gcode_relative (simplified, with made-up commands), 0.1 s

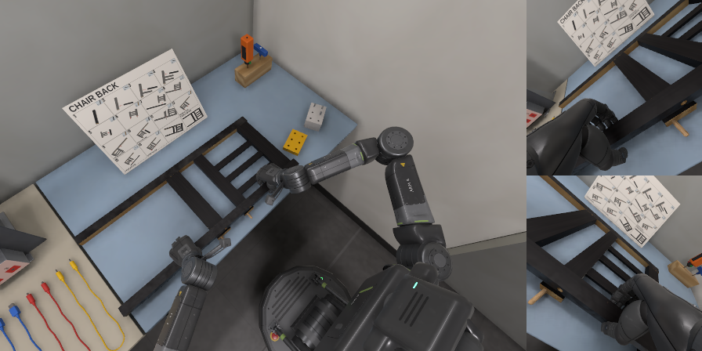R 546 -153 39, -1 0 -100, 100 2 -1, 25, tips 16 18 125, 20 59 125, 4 58 126, -13 58 121, -27 57 109. L 547 193 39, 0 -1 -100, -100 2 0, 46, tips 15 -16 124, 21 -77 125, 4 -77 126, -12 -77 121, -27 -80 109. Base. Camera 328 161 930, 26 -35 -90, -71 -70 7

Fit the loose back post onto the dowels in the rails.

T1 G91 G1 X0.0 Y0.0 Z0.0 A0.0 B0.0 C0.0 S10.6
T2 G91 G1 X0.0 Y0.0 Z0.0 A0.0 B0.0 C0.0 S37.2
T2 M100 (thumb) 0.0 -2.4 0.0
T2 M100 (index) 0.0 2.4 0.0
T2 M100 (middle) 0.0 2.5 0.0
T2 M100 (ring) 0.0 2.6 0.0
T2 M100 (little) 0.0 2.5 0.0
